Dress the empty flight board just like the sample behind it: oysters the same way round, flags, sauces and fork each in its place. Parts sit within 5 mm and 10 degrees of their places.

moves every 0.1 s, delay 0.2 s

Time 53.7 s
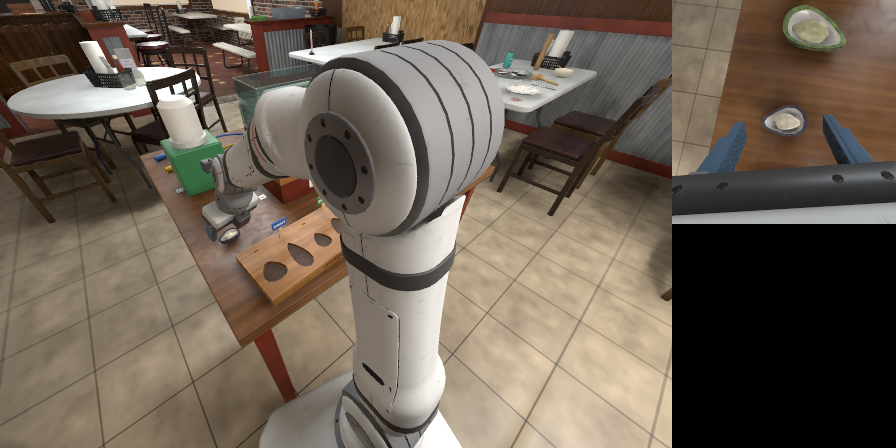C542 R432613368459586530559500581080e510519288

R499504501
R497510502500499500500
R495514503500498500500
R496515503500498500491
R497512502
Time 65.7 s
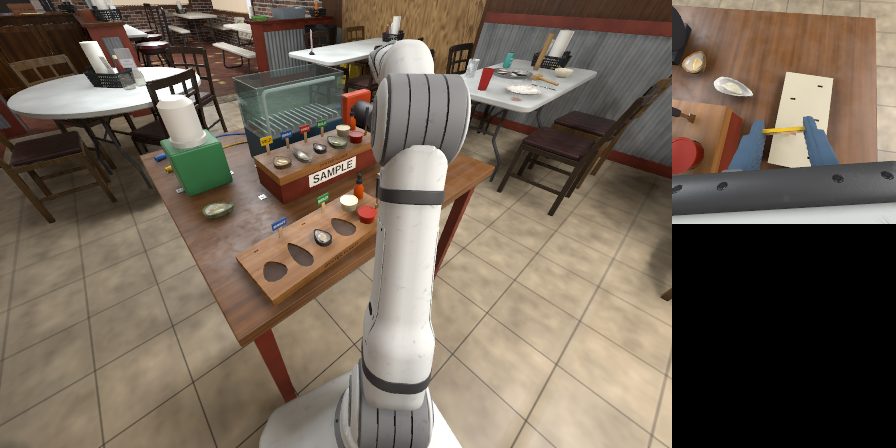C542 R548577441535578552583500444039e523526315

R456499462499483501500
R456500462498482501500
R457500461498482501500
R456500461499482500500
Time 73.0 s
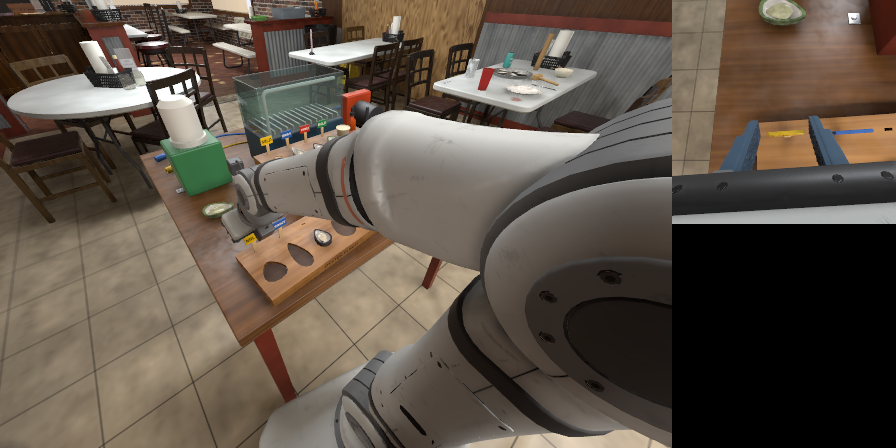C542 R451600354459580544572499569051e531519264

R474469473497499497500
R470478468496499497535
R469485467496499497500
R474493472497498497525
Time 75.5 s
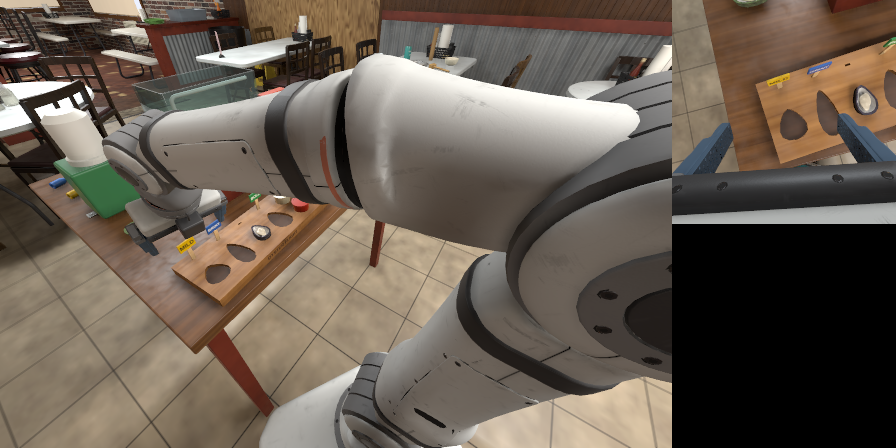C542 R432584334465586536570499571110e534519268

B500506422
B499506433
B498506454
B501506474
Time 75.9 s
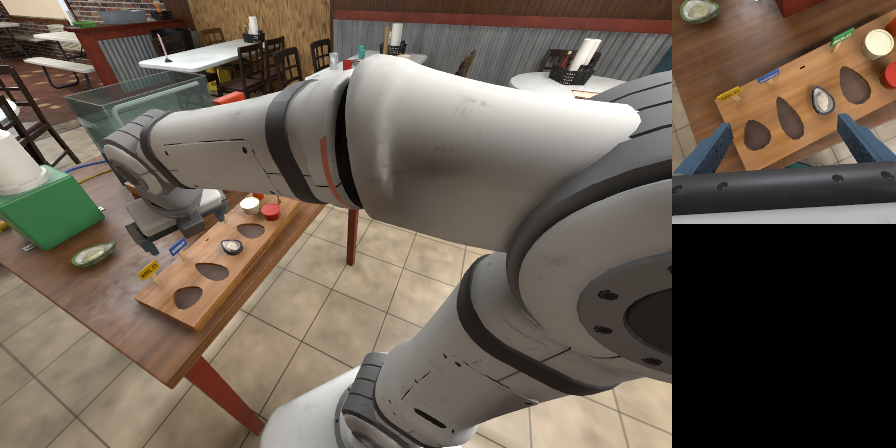C542 R432584334465586536570499571110e534519268

R500500499 B509506487
R499500500 B519506491
B529505490
B538504487
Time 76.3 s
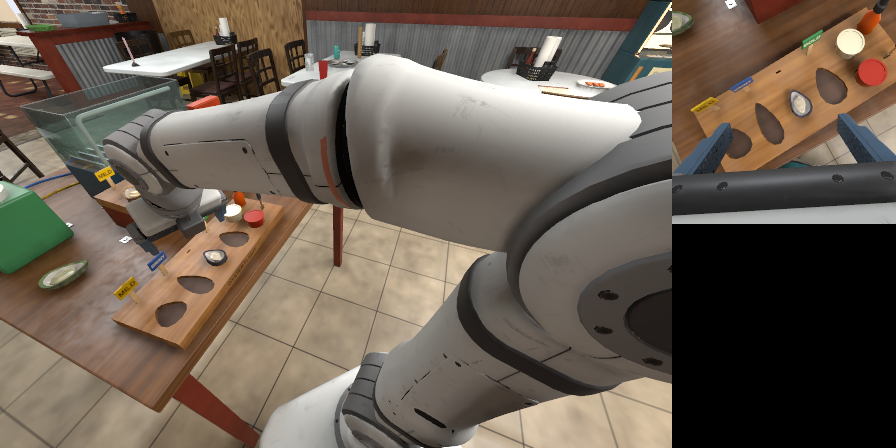C542 R432584334464586536570499571110e533519269

B545503485
R499501501 B551503485
B556502485
B559501485
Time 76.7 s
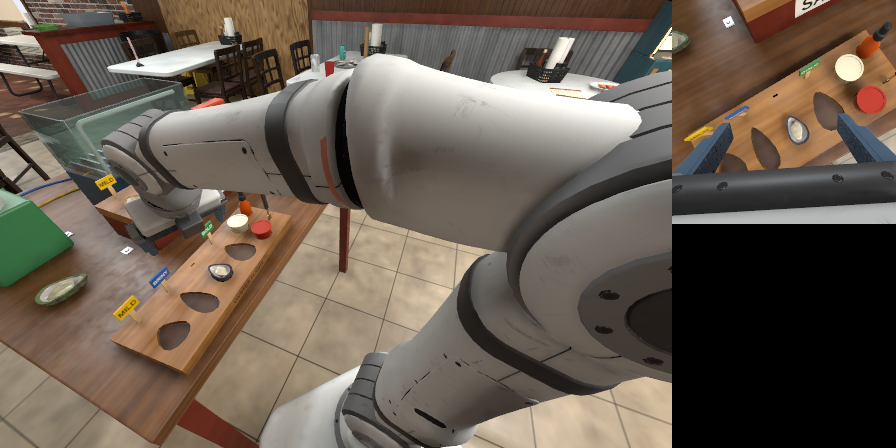C542 R432584334465586536570499571110e534519268

B559500484
B558500485
B556499485
B551499485
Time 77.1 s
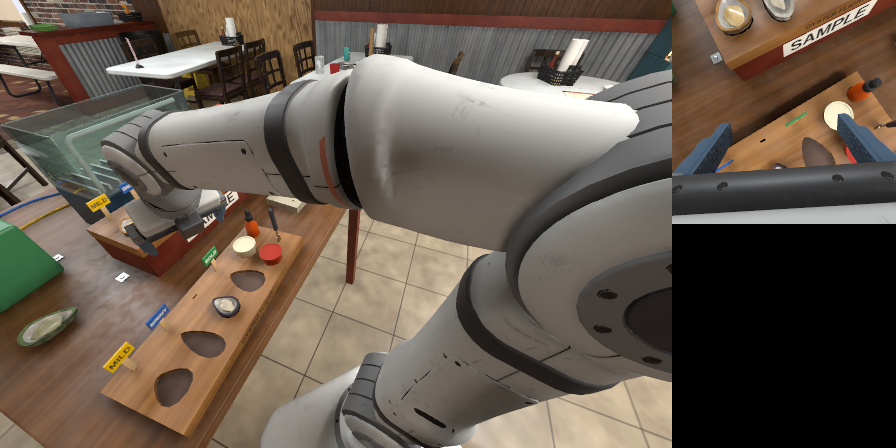C542 R432584334465586536570499571110e534519268

B545498485
B537498485
B529498485
B519497487
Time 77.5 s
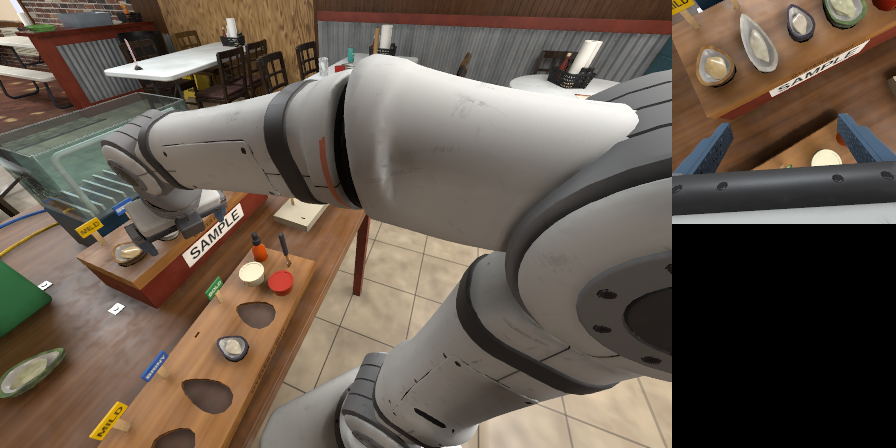C542 R432584334465586536570499571110e534519268

B509497488
hold
hold
hold
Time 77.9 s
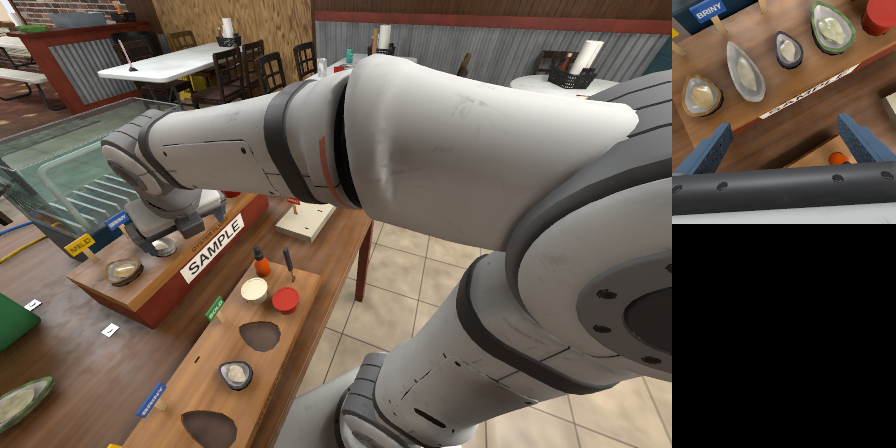C542 R432584334465586536570499571110e534519268

hold
hold
hold
R495495495 B500500500
R489491488499499499500
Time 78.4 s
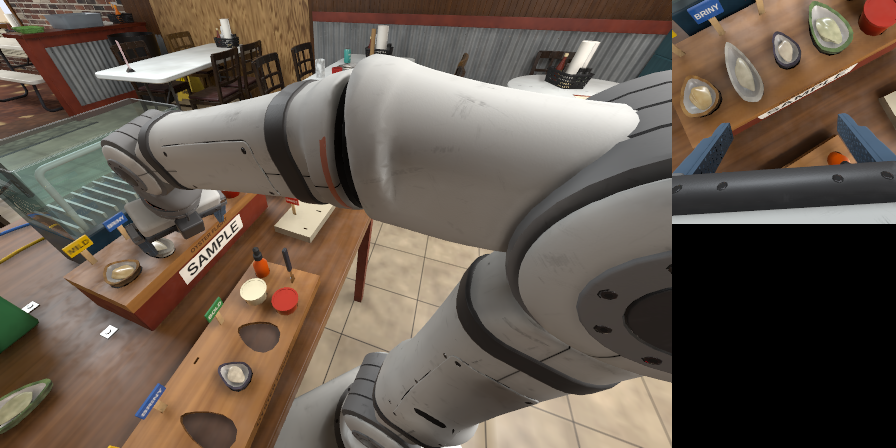C542 R432584334465586536570499571110e534519268

R479494477497499497500
R471500469496499496500
R465505463496499496500
R464508461496498496500
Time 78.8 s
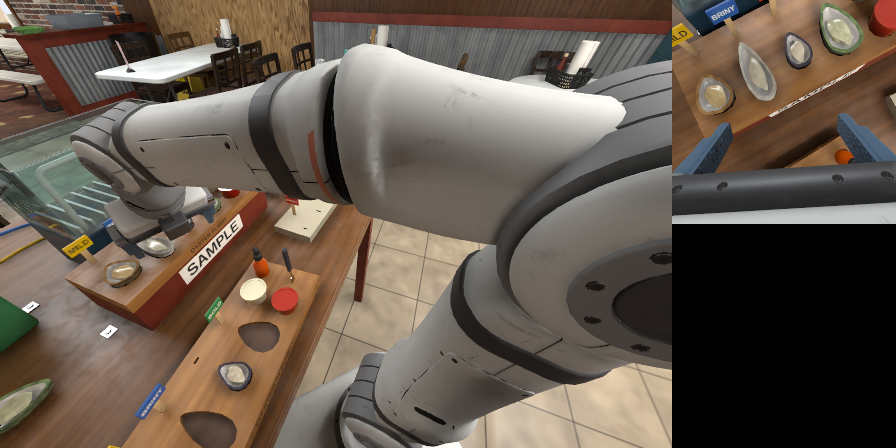C542 R427582329466587535570499572110e531518270

R463511461495498496500
R463512461495498496500
R463512461496498496500
R463512460496498496500
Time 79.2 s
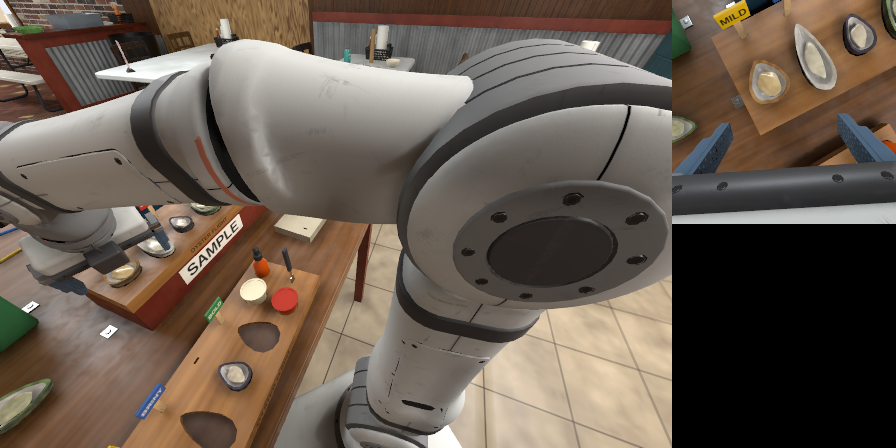C542 R413585313471591529568499573110e520518275

R463512460495498496500
R464512461495498496500
R465514462496498496500
R466517464496498496500
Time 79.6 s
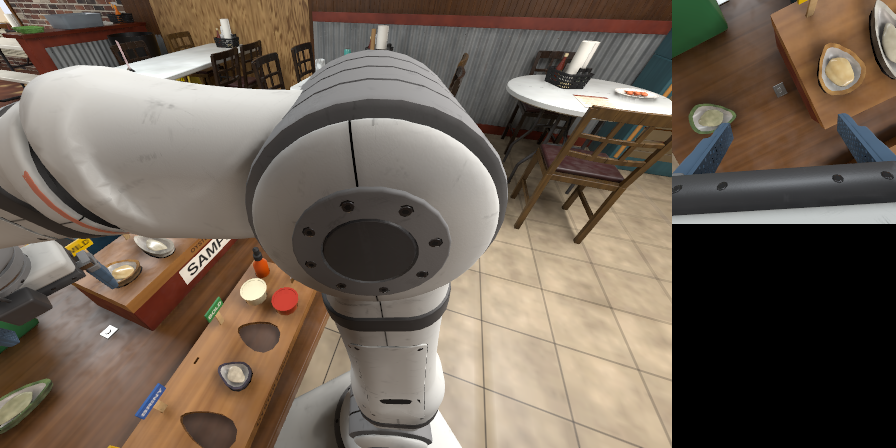C542 R397590296476594523567499575110e503519276

R469521467496499497500
R472525471496499497500
R478530476497499498500
R484533483498499498500
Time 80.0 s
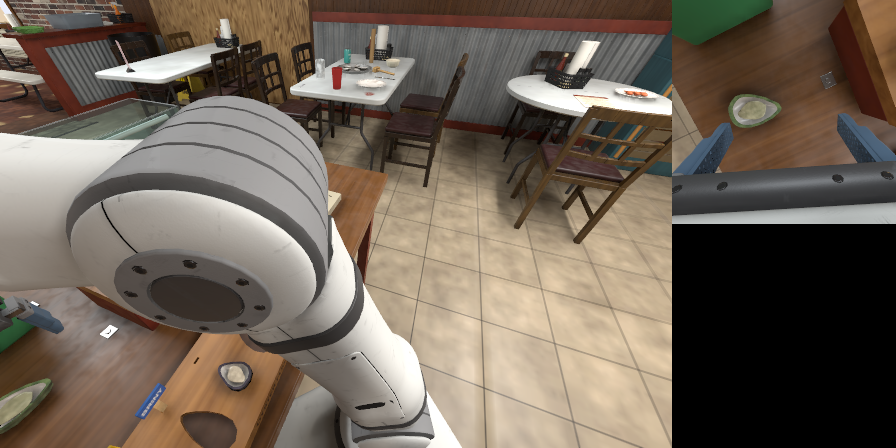C542 R383597281482597517565499576110e486524274

R492529490
R496523496
R499512499
hold
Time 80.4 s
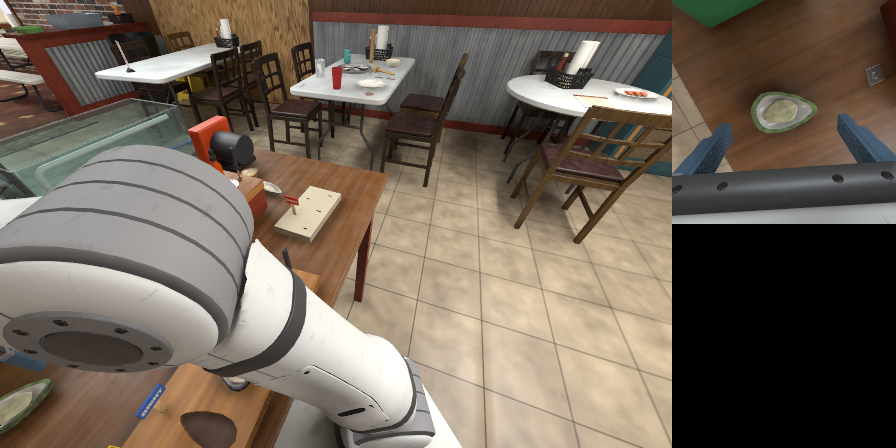C542 R376610273485598514564499577110e475529272

hold
hold
R500506502
R500511503
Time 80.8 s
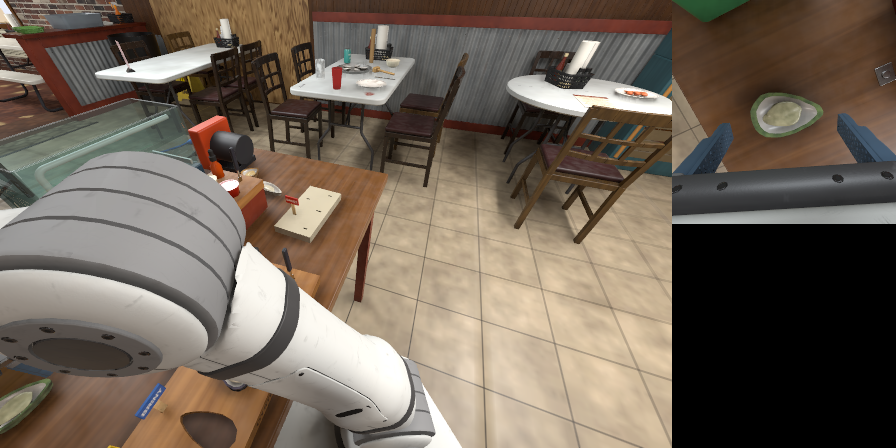C542 R376613273484598514564500577110e474529272

R499515504
R498515503500500500492
R498514503
R498511502
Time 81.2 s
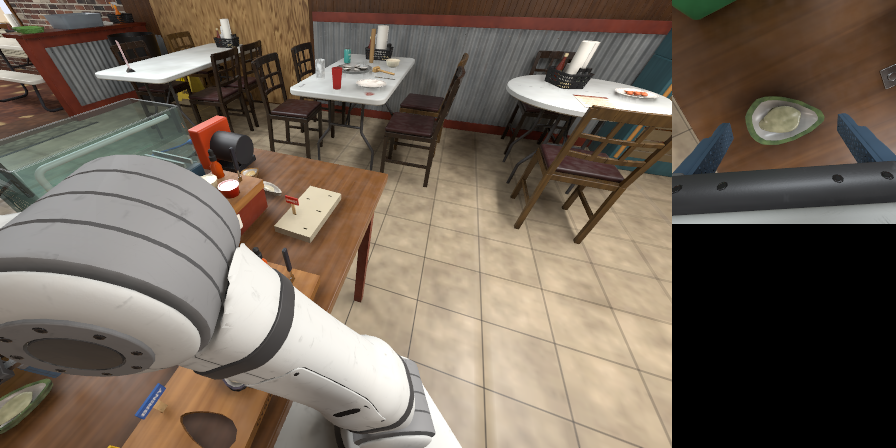C542 R375618274484598514564500577110e473530272

R499507501
R499504501500500500485
hold
R500500500
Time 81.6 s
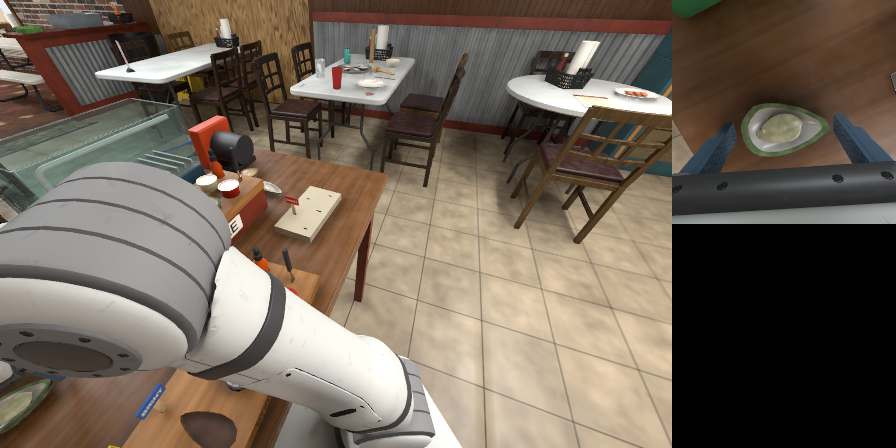C542 R375622275484598514564500577098e471531272

hold
R501499500
R504492501500497500497
R510483503500493500500
R524477507500485500500
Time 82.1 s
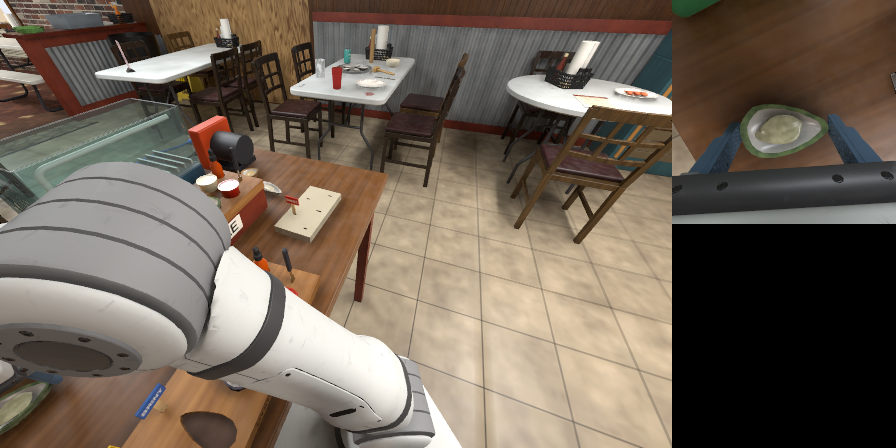C542 R375622275484598514564500577090e471531272

R537477512499476500500
R547479514499470500500
R550480515500468500500
R551482515500467500500
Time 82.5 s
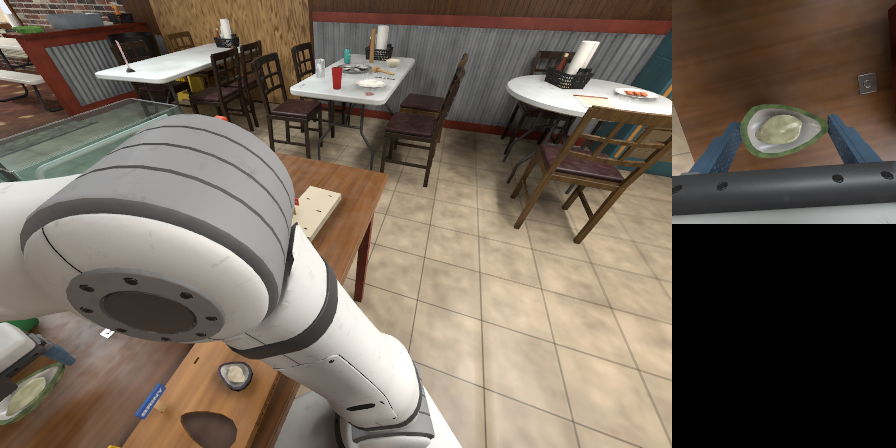C542 R389612279481598507536500593090e488523275

R552482516500467500500
R552482516500466500500
R553482515500466499500
R553482515500466499500
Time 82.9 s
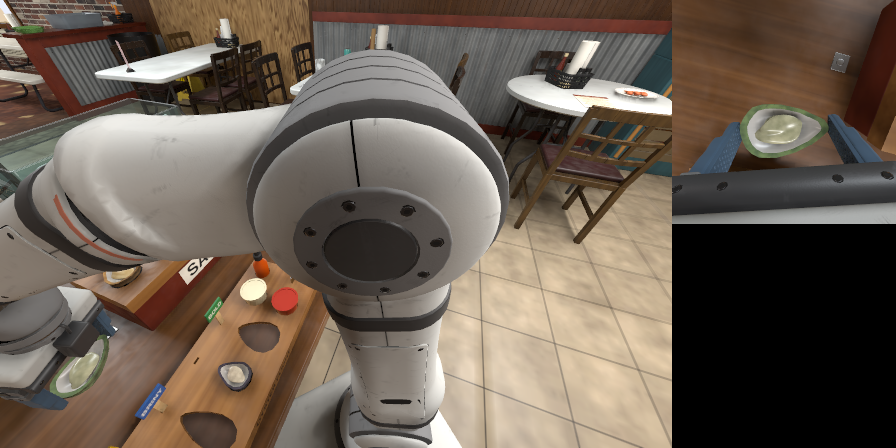C542 R408606285479598499495500600090e505519276

R553482516499466499500
R554482516499466500500
R554483516500466500500
R554487516500466500500
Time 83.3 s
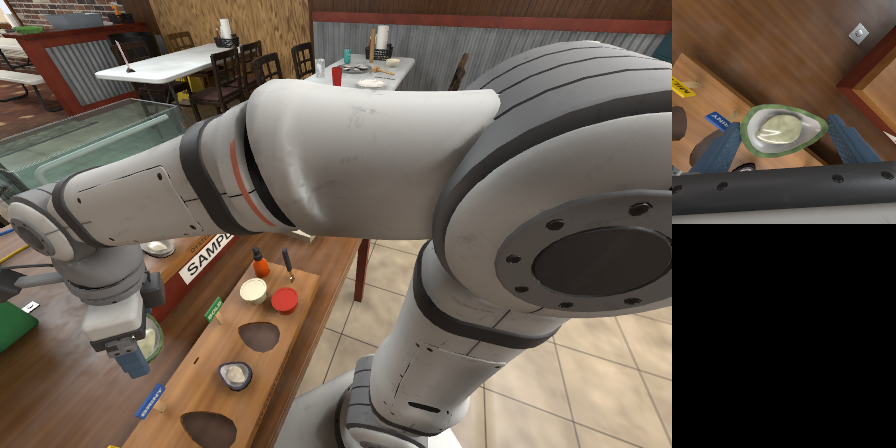C542 R433597293482598488444500583090e530518272

R552494516500467499500
R547506515500470499500
R542518513501473499500
R531530510500480499500
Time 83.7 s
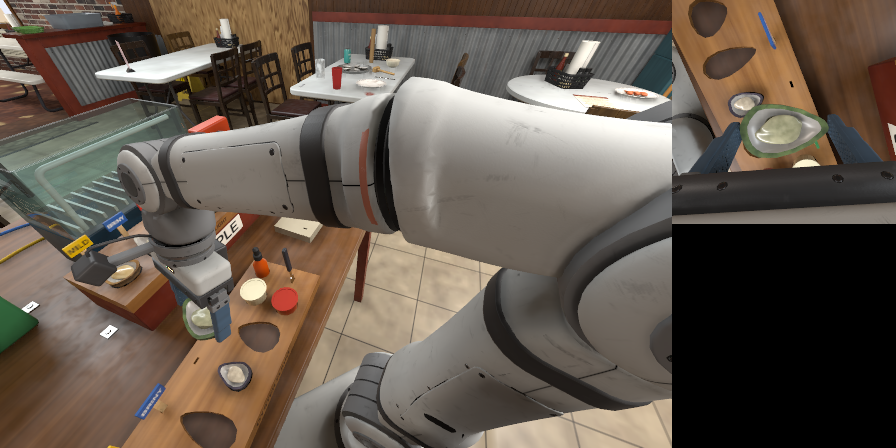C542 R452594298488598482415499553090e538519266

R520536507500488499500
R509533504500494499500
R504525501
R501513500
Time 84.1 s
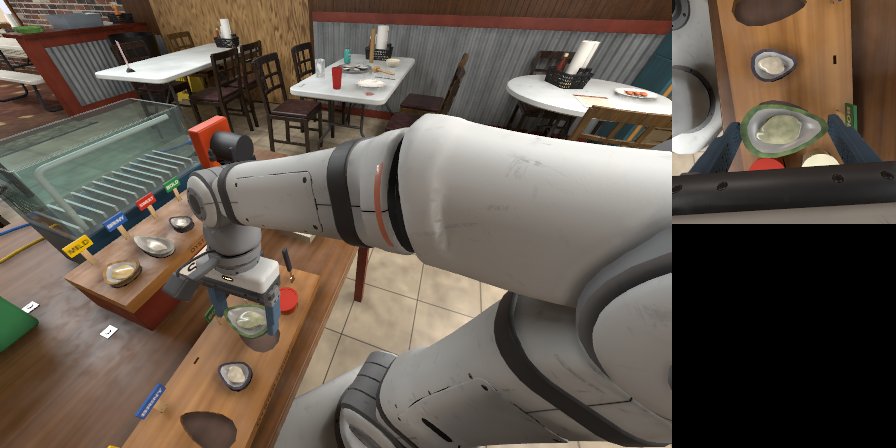C542 R463608302494598480404500529090e538520262

hold
R500500500
hold
R500501500
R501505500501500501500
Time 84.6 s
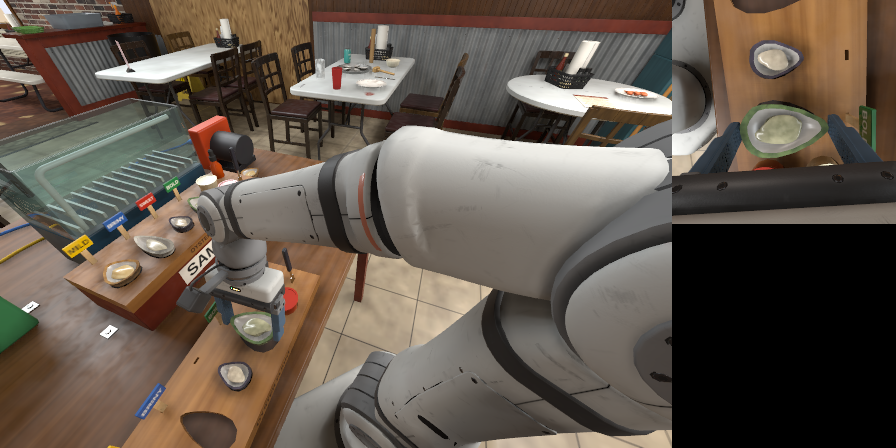C542 R464612302494598480404500529090e537520263

R502509500502501501500
R502511499502501501500
R500510500
R500507500
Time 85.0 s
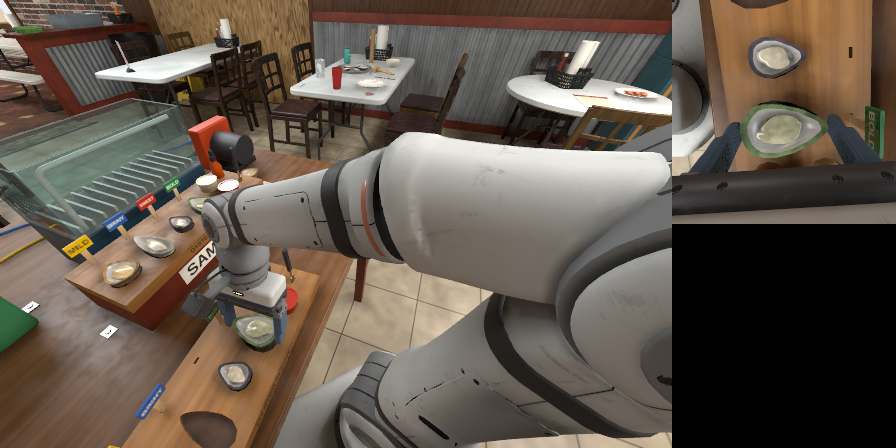C542 R464615302493598482405499530090e538520263

R500503500500500500506
hold
hold
hold
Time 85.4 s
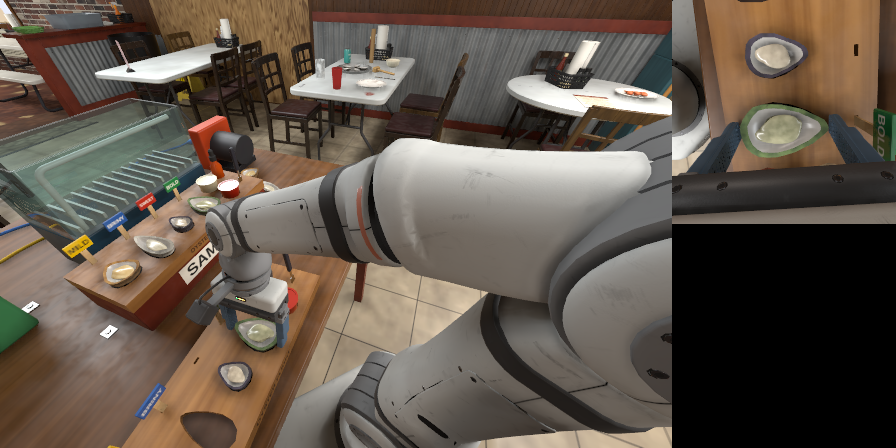C542 R464617302493598482405498530095e537520264

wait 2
R500489500
R500477501
R499464505
R498457511
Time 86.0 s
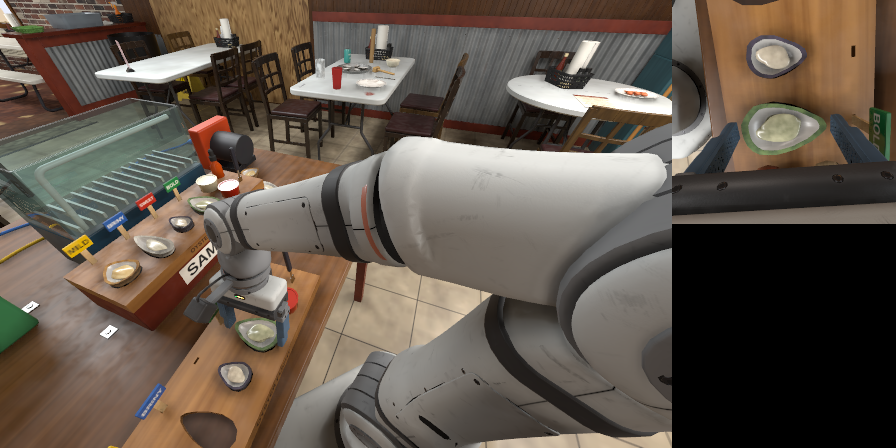C542 R464614302492598482405498530096e538520263

R497454520501501499500
R496457528501502499503
R494463538502503499500
R493470545502503499500
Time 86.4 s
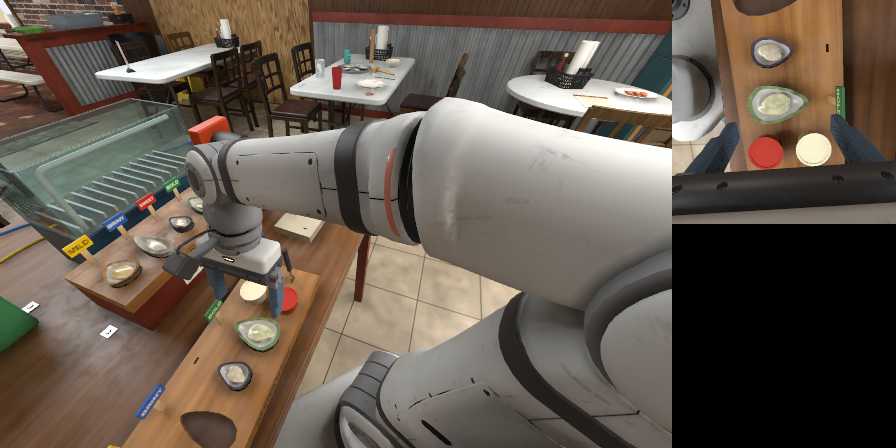C542 R463597308493598483405498531096e540520261

R492477551502503499500
R491483555502504499500
R491486557503504499500
R491487557503504498503
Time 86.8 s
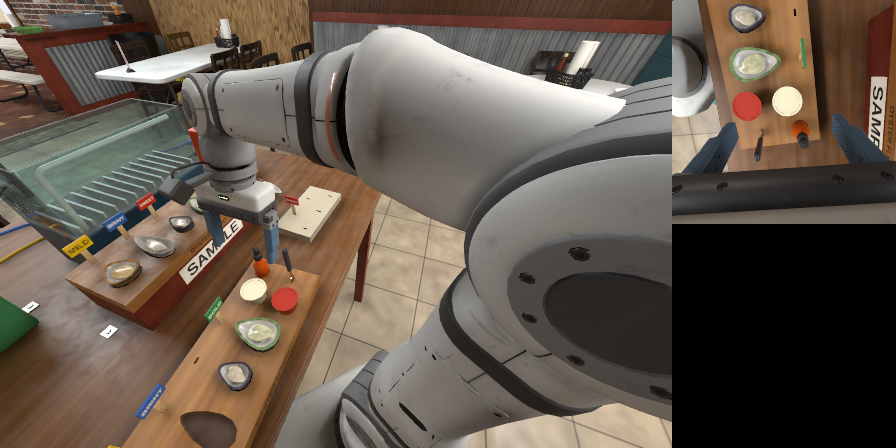C542 R460584330493599486407498536099e526518269

R491488558503504498500
R491488558502504499505
R492488557503504499500
R492488557503503499500
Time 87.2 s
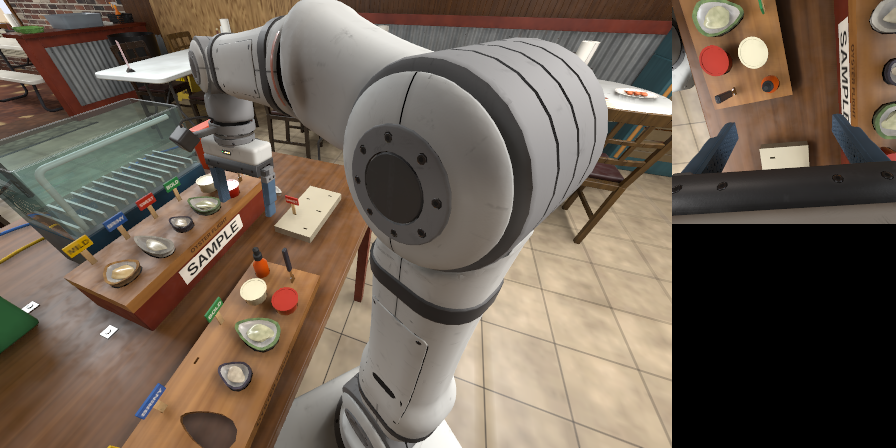C542 R457579351495599490409499541103e517518280

R491488557503503499500
R492488558502504499503
R492487557503504499500
R492488557503504498500
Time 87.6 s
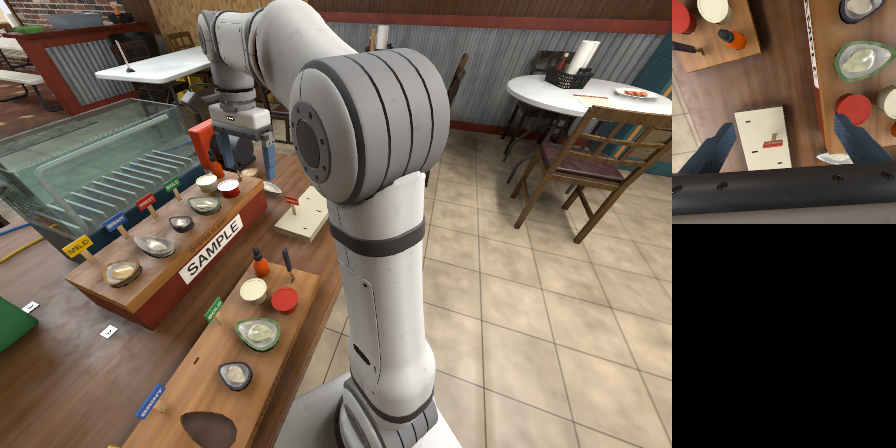C542 R453574375496600493411499545107e507521298

R491490557503504498500
R491494557502504499500
R492505553502503499500
R493518548502503499503
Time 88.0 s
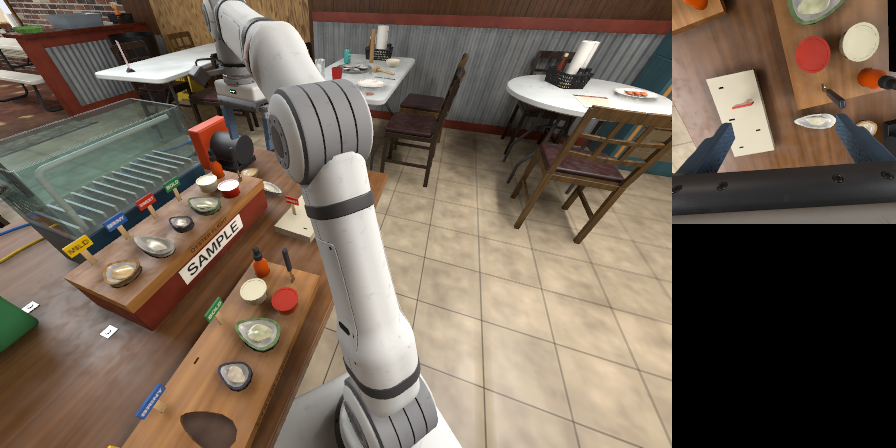C542 R450569399498600497413500550107e497531319

R493530538502502499500
R495538529502502499500
R498542520
R499544514501501500500
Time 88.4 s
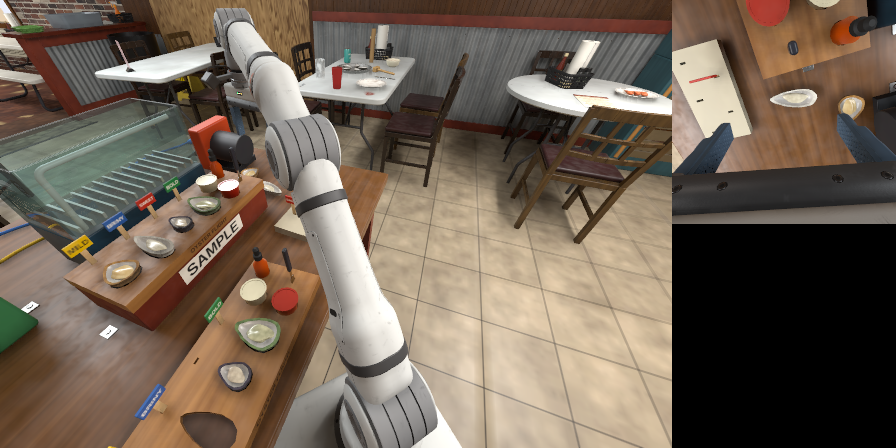C542 R447580418499600499416500554110e488548339

R499544509501501500500
R499543506
R499542504
R499540503
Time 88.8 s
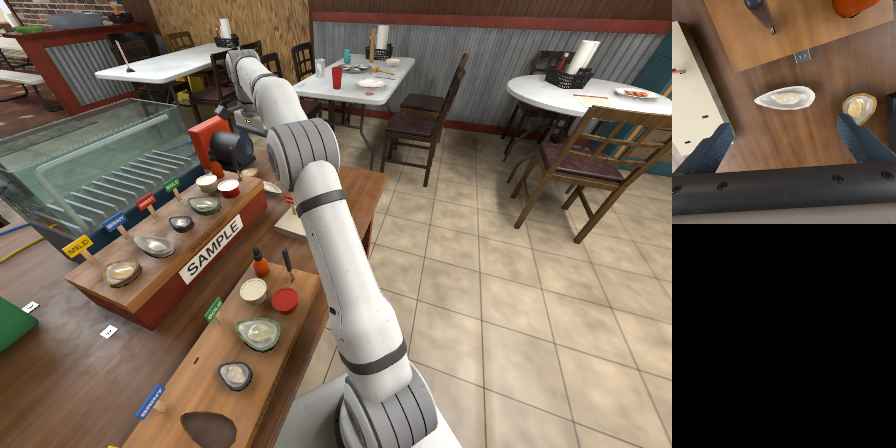C542 R447596423500600500416500555110e488549340

R500533501
R500524500
R500513500
hold
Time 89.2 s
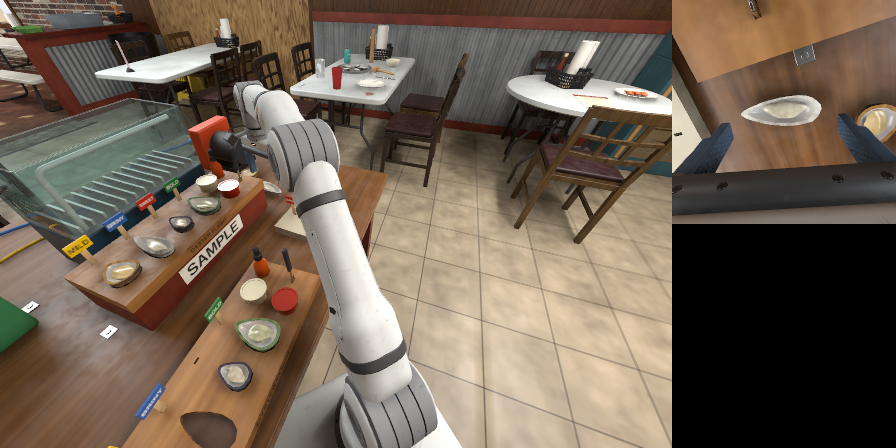C542 R447613424500600500416500555110e488549341

hold
hold
hold
R502505499
R503510499
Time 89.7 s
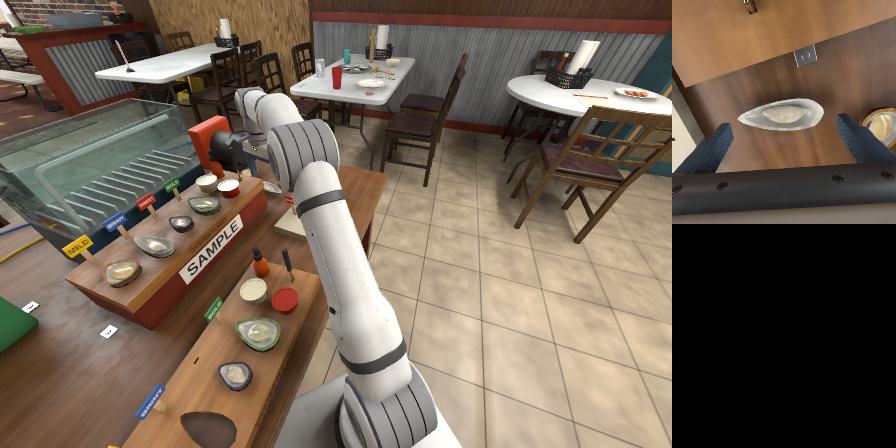C542 R446614424500600500416500555110e488549341

R503514499
R501514499
R500512498
R500510498
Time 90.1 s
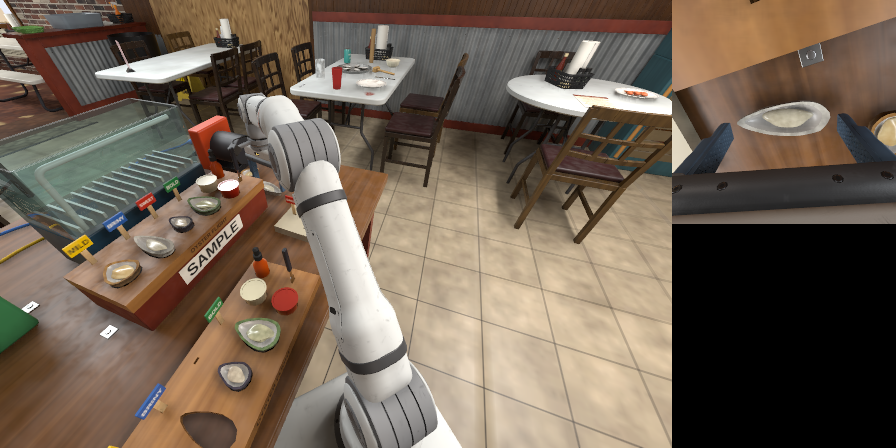C542 R447619424500600500416500555110e489549341

R500506499
R499504500500500500489
hold
hold
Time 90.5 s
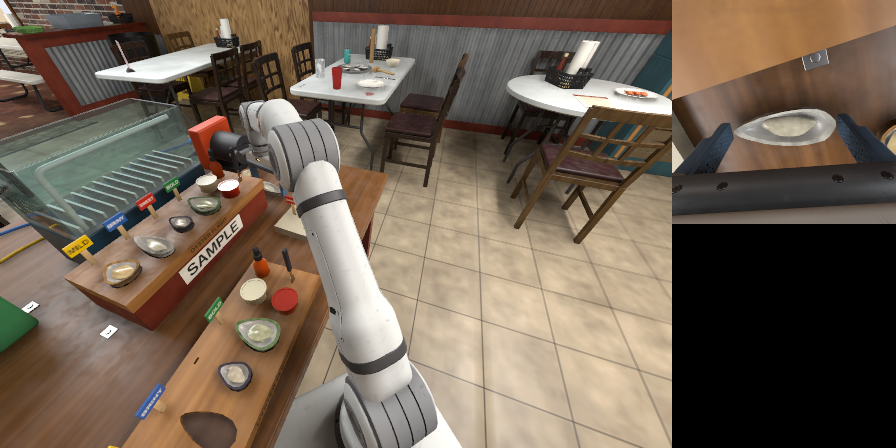C542 R447622423500600500416500555109e488549341

hold
R501498499
R501489499
R500477499500501500500
R500464496500503500500
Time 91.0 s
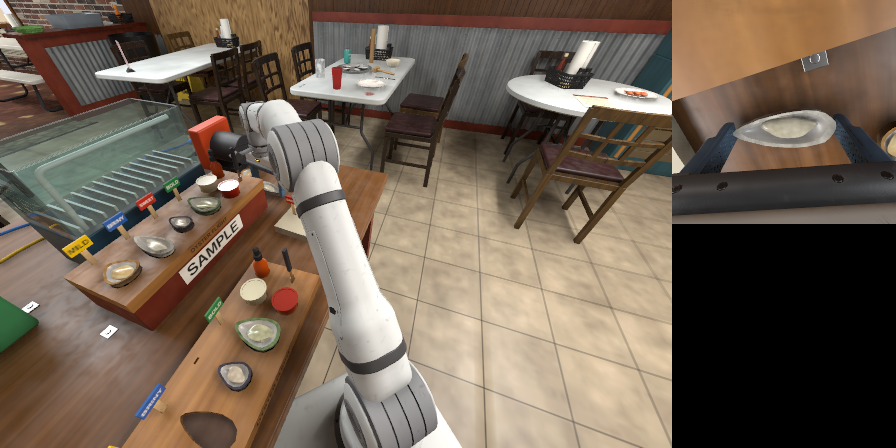C542 R447623423500600500416500555101e488549341

R501456492500505500500
R503453484500509500500
R504455475500514499500
R506462464500521499500
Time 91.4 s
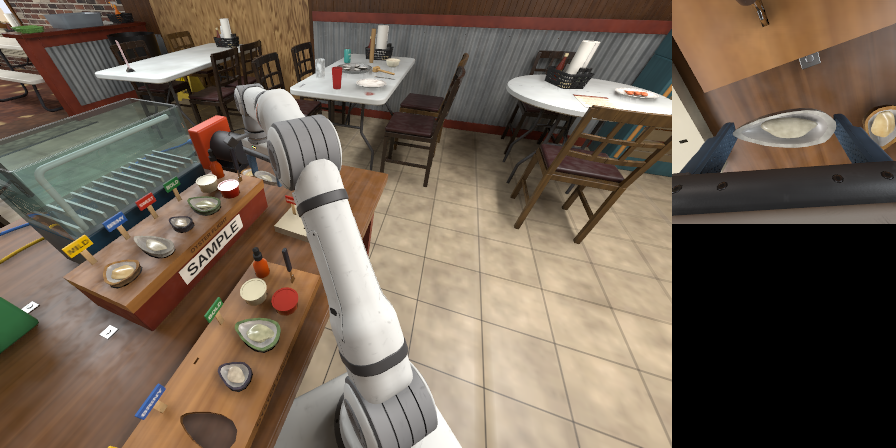C542 R447607421500600500419500559101e490545336

R508470455501526499500
R509479449501529499500
R508485445500531499500
R508490444500532499500
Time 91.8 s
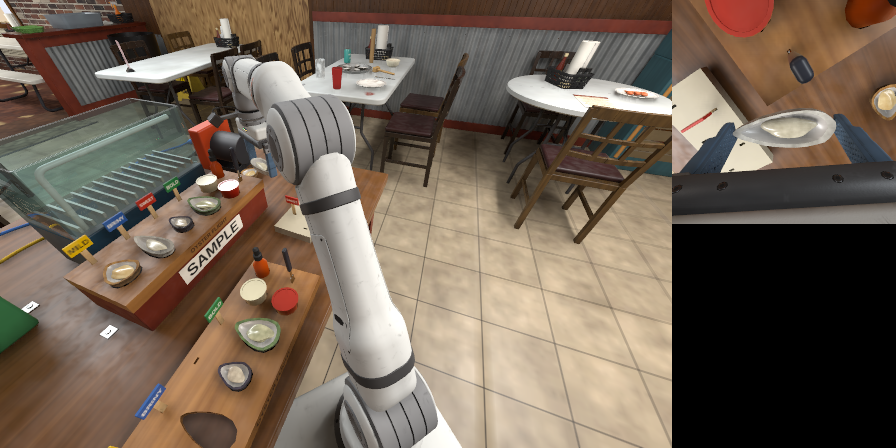C542 R450594408500600501438500578101e494535325

R508492443500532499500
R508493442500532499500
R507495442499532499500
R506497442499532499500
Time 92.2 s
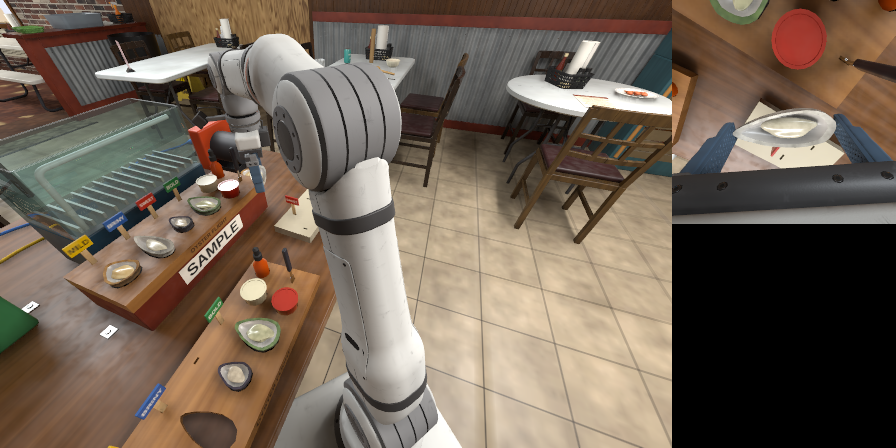C542 R453588381502600501484499599101e504522300

R506498443499531499500
R505500443499531499500
R505501442499531499500
R504503442499531499500
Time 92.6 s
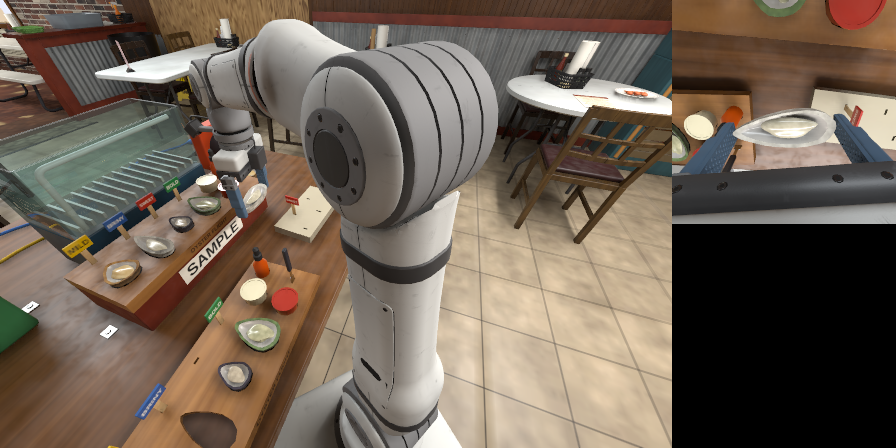C542 R456587360503600500524499597101e511519287

R503504442499530499500
R502506443499530499500
R502507443499529499500
R502508443499529500500
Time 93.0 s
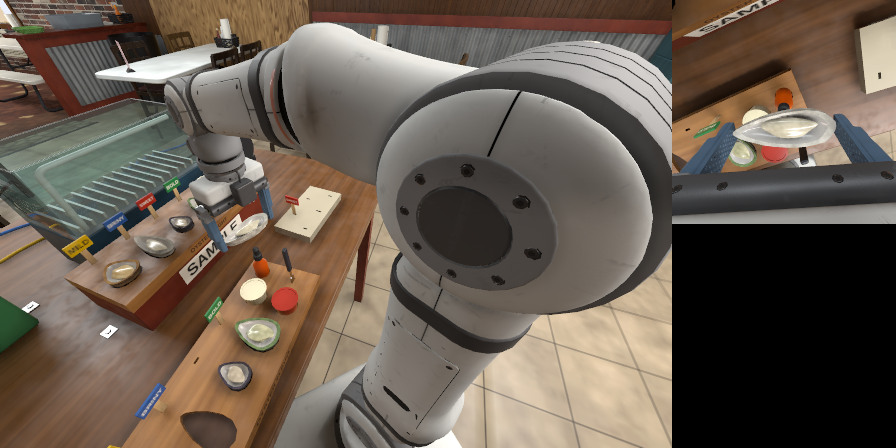C542 R457589336503600498563499577101e523518274

R501510443499529500500
R500511443499528500500
R499512444499528500500
R499513444499528500500
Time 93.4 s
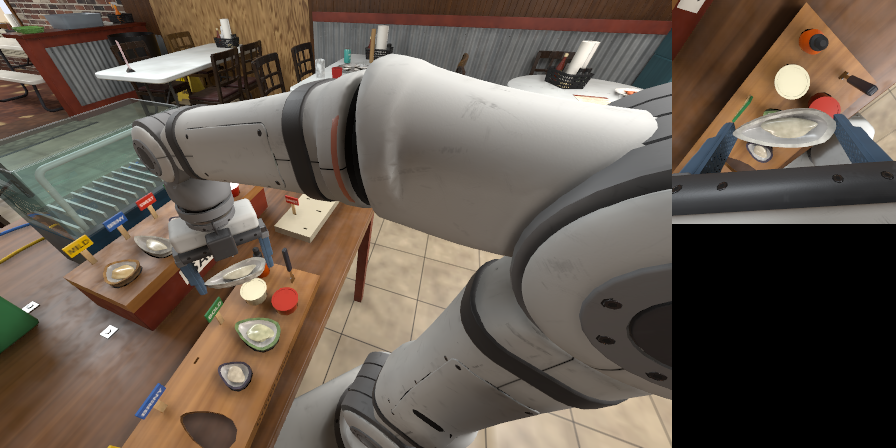C542 R458592312502600497590500545101e536519266

R498515445499527500500
R497517446499526500500
R496519449500524500500
R494523456501521500500
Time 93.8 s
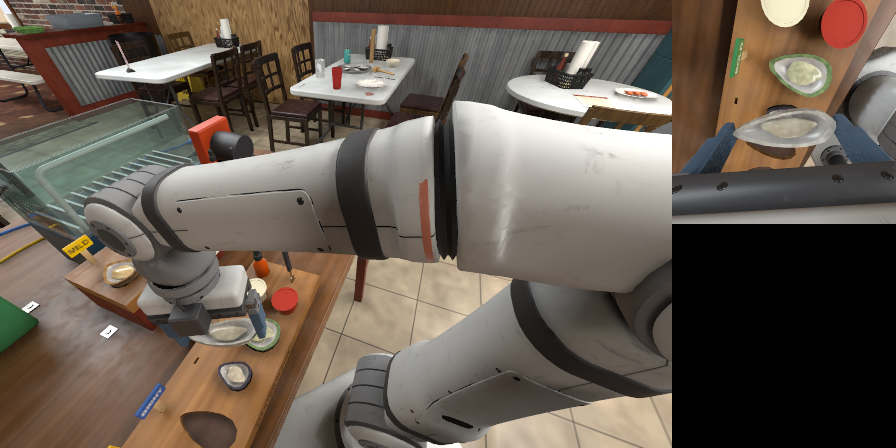C542 R458598289500600496600500506101e546521268

R491526465502518500500
R490525478502511499500
R491521489502505499500
R494512497
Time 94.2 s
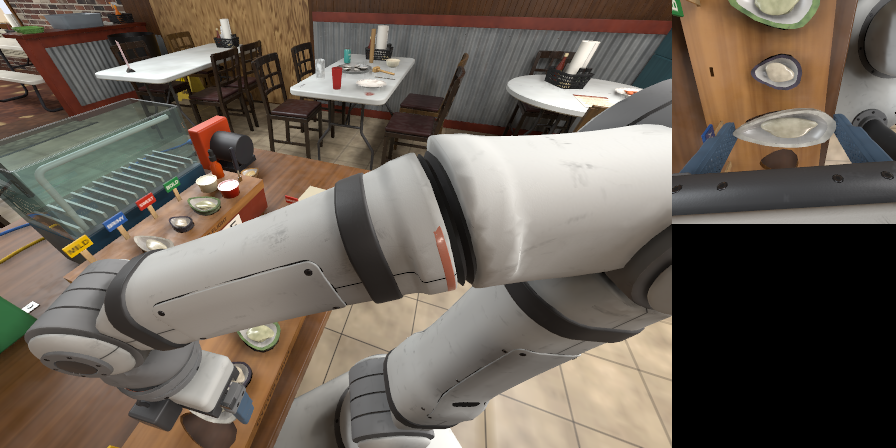C542 R456608271499600498597500475101e545521276

hold
R499499500500500500500
hold
hold
